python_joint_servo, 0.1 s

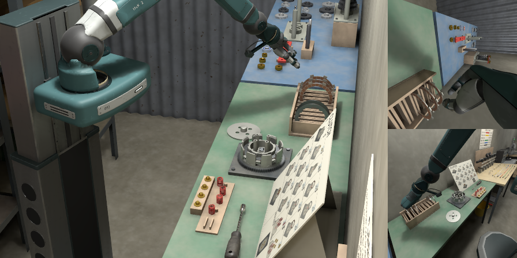R joints -67 55 80 -5 -67, 375 666 177, 69 20 -70, -41 90 -15, 5, tips 15 32 124, 15 61 126, 6 44 75. Torso joints 774. Base. Camera 1182 -1097 1041, -50 71 -50, 83 56 -2
arm.servo_j([-1.162, 0.951, 1.403, -0.079, -1.162])
arm.gripper.move(0.005)
arm.move_thumb(0.015, 0.032, 0.124)
arm.move_index(0.015, 0.061, 0.126)
arm.move_middle(0.006, 0.044, 0.075)
torso.move(0.774)
base.move(0.000, 0.000, 0.000)

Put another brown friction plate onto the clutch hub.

arm.servo_j([-1.167, 1.048, 1.213, -0.004, -1.003])
arm.move_index(0.015, 0.062, 0.125)
arm.move_middle(0.006, 0.043, 0.074)
